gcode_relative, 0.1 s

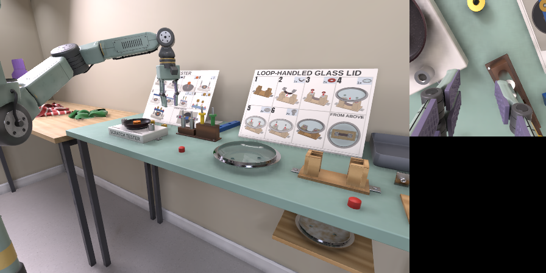R 717 -219 142, -1 0 -100, 74 -67 -1, 38. Base. Camera -68 -664 274, 89 33 -31, 34 -94 -2

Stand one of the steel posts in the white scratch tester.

G91 G1 X2.7 Y-7.2 Z0.6 A0.0 B0.1 C3.9 S38.1
